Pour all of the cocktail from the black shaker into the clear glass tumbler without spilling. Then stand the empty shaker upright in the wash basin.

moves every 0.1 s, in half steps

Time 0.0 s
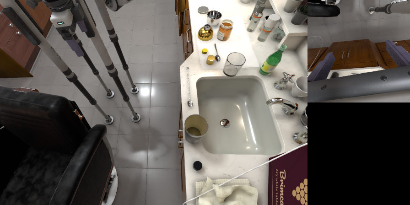C562 R428599365500600501490499600110e500569409

hold
R501502498500498500500
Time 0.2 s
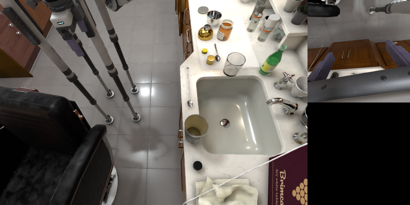C562 R428599365500600501490499600110e500569409

R505504489497490501500
R513512473493478500500e505504503
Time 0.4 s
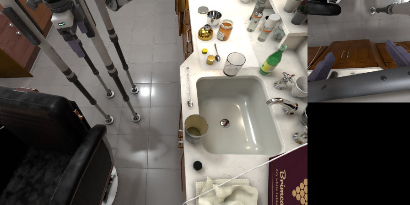C562 R428599364500600500487500599110e501568409

R526520455490464501500e509510504
R538526436486450500500e513512506
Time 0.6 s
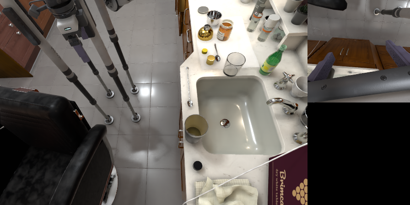C562 R432602358500600495470505595110e502569410

R551532424480438501500e516514508
R565538414476430503500e521516512
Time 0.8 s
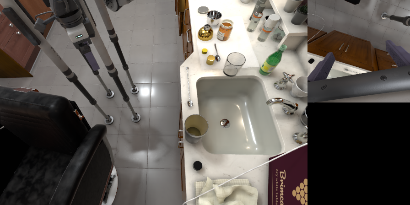C562 R438606349502599488448511585110e503571411

R582544406472422503500e523518516
R599546403469414503500e523520516
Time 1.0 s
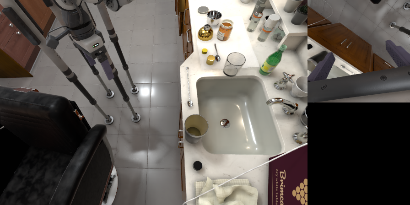C562 R447611339506598479425518564110e506573412

R613546403465412505500e525522519
R626546406461414505500e527522521
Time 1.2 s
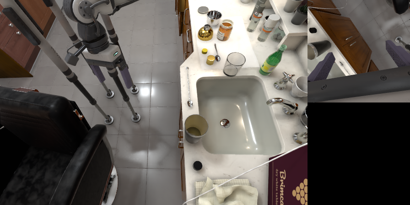C562 R460616329513594470408523533110e508575414

R635546417459416504500e526522522
R639544429456420504500
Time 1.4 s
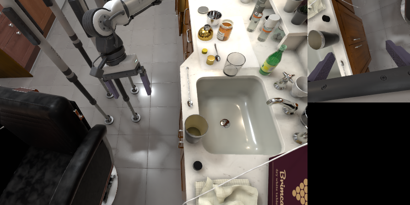C562 R470620322520591463403524508110e511578416

R638538441456426504500
R633534452458436505500
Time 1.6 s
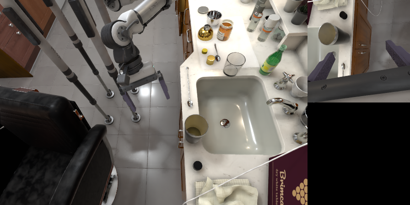C562 R489625314532584455406520471110e513580418

R623532464459446504500e520518523
R609528474462454503500e518512524
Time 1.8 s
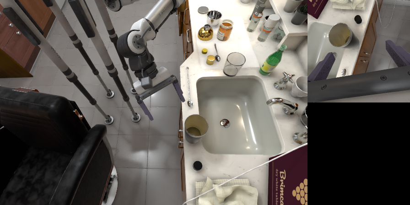C562 R502629311540577451414513451110e516583421

R592522482467462502500e514512519
R574518490474472502500e512512515
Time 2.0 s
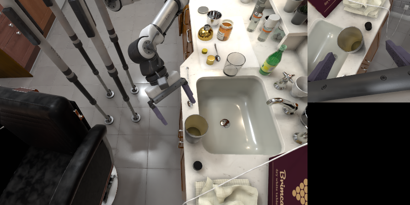C562 R511631309546572448421506439110e517584422

R555512493480480501500e510510514
R536506497487486501500e506506509
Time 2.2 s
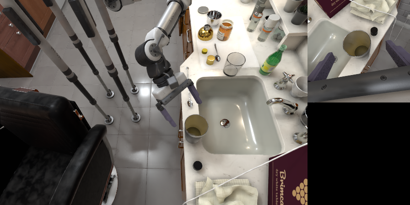C562 R515632309548569447424502434110e518585424

R516504498494494501500
hold
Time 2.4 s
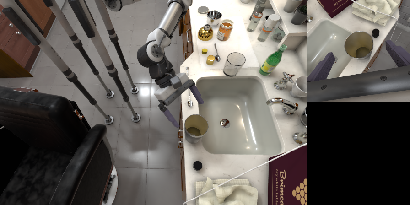C562 R517633308549568446426500432110e519585424

hold
hold
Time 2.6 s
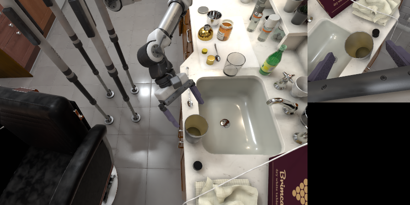C562 R517633308549568446426500432110e519586424

R506510494
R512524489
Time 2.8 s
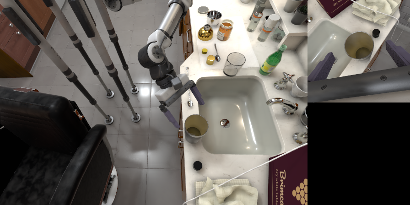C562 R518634308549568446426500432110e519586424

R519544482
R524558478
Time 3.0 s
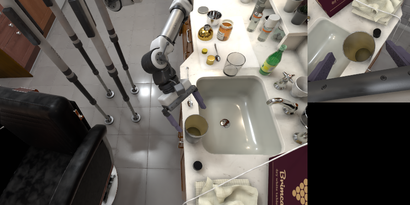C562 R519638306549569446426500432110e519589423

R524566478
R521570480
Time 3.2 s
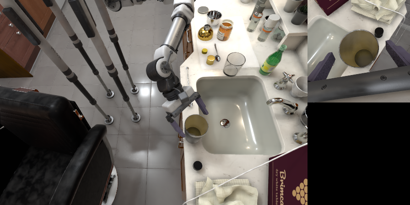C562 R523647303549569446426500432110e519593421

R514564486
R512552489498500499460
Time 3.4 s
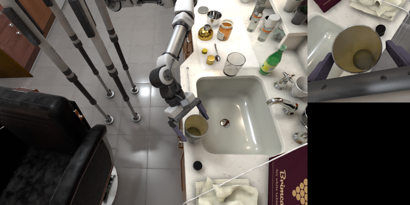C562 R524654302549568446426500432110e519598419

R507534493498500499460
R503518495500500500460
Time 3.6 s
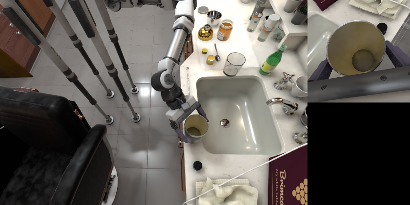C562 R525657301549568446426500432095e519600418

R501506498500500500460
R500502500500500500460
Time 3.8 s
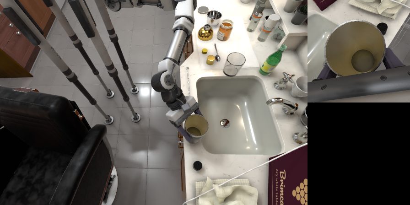C562 R525657301550568446426500432077e519601418

R499502502500500500460
R499502502500500500490
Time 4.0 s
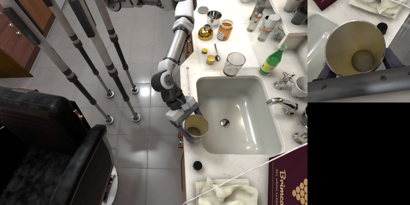C562 R525657301550568446426500432077e519601418

R500502500500500500490
R500502500500500500490
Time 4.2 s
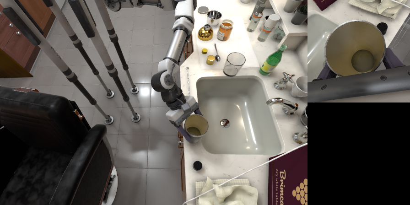C562 R525657301550568446426500432077e519601418

hold
hold
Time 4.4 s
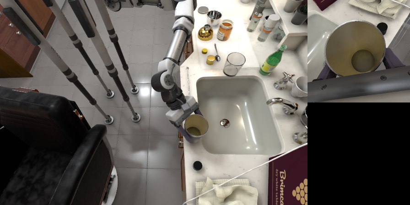C562 R525657301550568446426500432076e519601418

hold
hold
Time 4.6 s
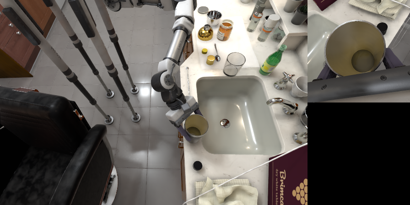C562 R525657301550568446426500432076e519601418

hold
R500488500e499488502
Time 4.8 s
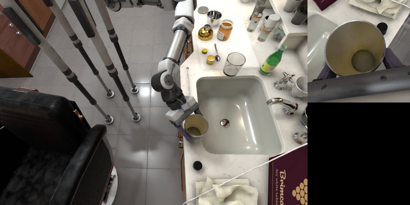C562 R525657301550568446426500432076e519601418

R502474504500498500500e498478503
R514452519500492500500
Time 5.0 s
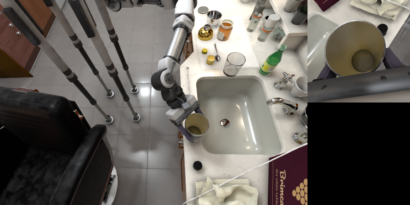C562 R526654302550568447427500431076e519599418

R525438538499484502500
R540450558498474503500
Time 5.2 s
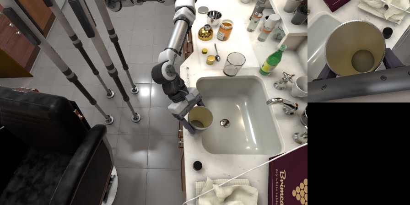C562 R529647307553569450432499426076e520595421

R551474571497468505500
R556488574494466506500
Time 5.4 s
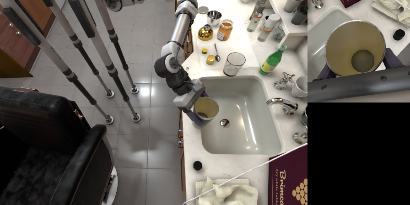C562 R533646313556569455440497420076e521593425

R557492577493466507500
R559494578493466507500
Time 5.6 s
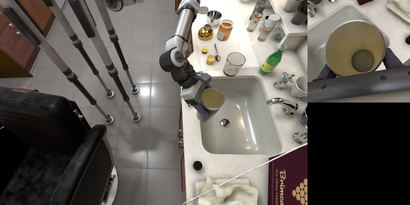C562 R541645323561570462453493412076e523593431

R560496579493468507500e515494553
R561500582492468509500e514494558
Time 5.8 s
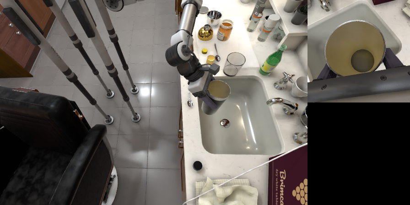C562 R547645331563570467464489407076e525592437

R561500584490470508500
R561500584488472507500
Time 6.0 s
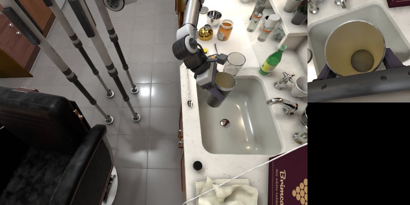C562 R552645338564571471473485405076e527592444

R563498583488474507500
R558498575491478506500
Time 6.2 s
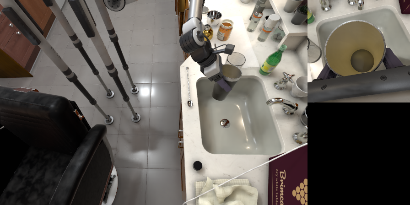C562 R561645349565572475485480403076e528593452

R549500564492482504500
R535500545493488503500
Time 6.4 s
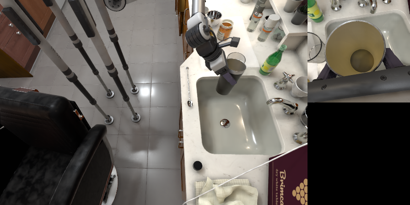C562 R566645356565572477491477403076e529594458

R521498526496494502500
R507498512
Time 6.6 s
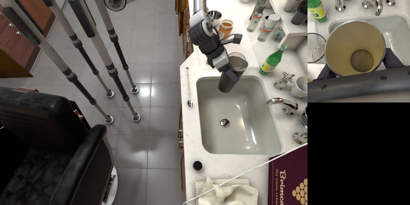C562 R568645358565572477493476403076e529594461

R501498503498498499500
hold
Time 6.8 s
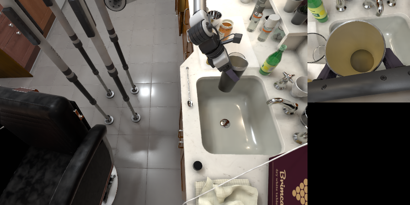C562 R568645358565572477493475403076e529595461

R498498499500500500500
hold
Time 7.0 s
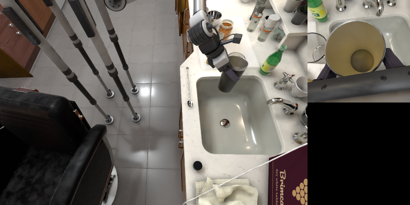C562 R567645358565572477493476403076e529595461

R500496500
R501496503496500502500
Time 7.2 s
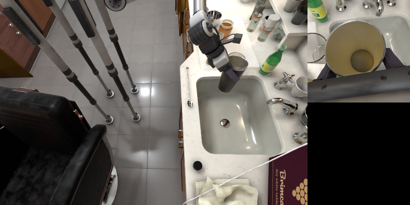C562 R568645358565572477493475403076e529595461

R504498505491500503500
R506500509481500507500
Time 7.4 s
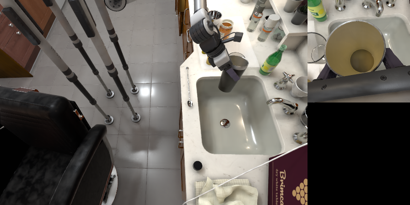C562 R568645358564572475494472404076e529595463

R510498514474500509500
R511498517469500513500
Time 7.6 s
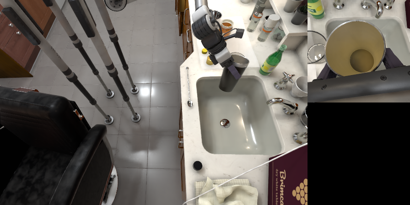C562 R569645360561572466495460408076e529599468

R511498517468502515500
R512500515466502515500e493538560
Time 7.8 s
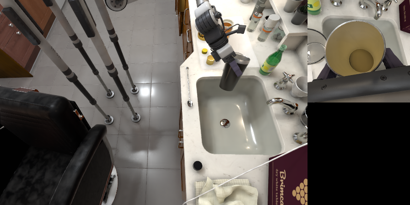C562 R570645362556570457497449414076e529603475

R512500515466500515500e491540557
R507498514467500514500e490550551
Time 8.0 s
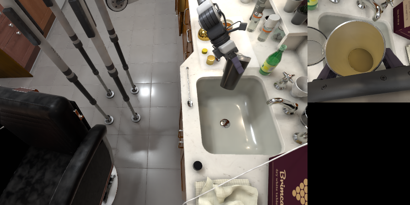C562 R571645363552567448501438421076e528607481

R507498512467500514500
R507500512466500515500
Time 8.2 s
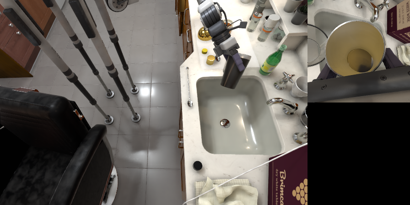C562 R572645364549563440505429430076e527614486

R506498509466500515500
R503496507469500513500
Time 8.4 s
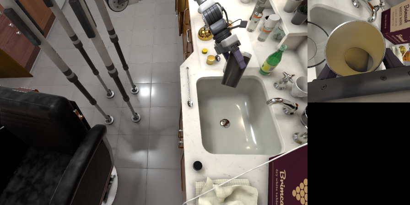C562 R573645365546558432509421439076e525620491

R499492504472500513500
R501494503476500510500
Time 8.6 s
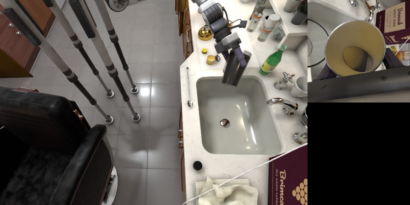C562 R573644365543553427513416447076e523625493

R501494503480500508500
R501494503481500507500
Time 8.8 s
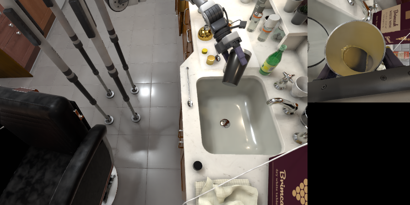C562 R573644366542550424515414451076e522629495

R501494503485500504500e491518511
R501496503489500505500
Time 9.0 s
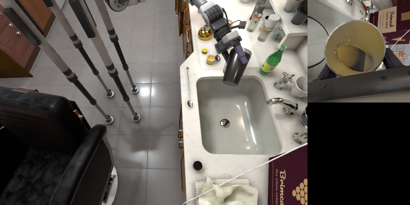C562 R573643366541546421516411457076e521632496

R499496502489500505500
R499496502491500503500
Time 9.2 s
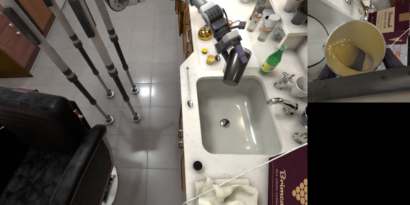C562 R573643366540543419518410461076e520633497

R500496500493500503500
R502496501493500503500
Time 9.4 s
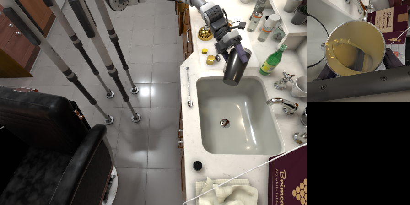C562 R573643366540542419519409462076e520634497

R501496503491500503500
R501496503491500503500
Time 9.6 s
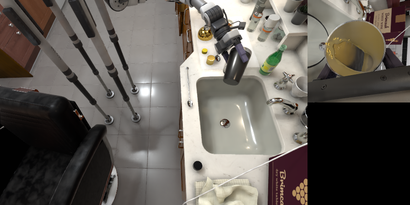C562 R573643366539540417520408466076e519635497

R499496502493500503500
R499496502493500503500
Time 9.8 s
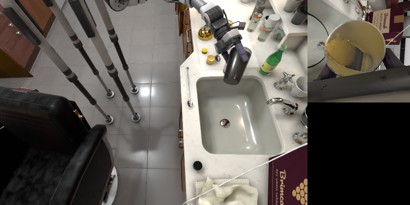C562 R573642366539539416521408467076e519637498

R499496502492500504500
R499496502491500503500
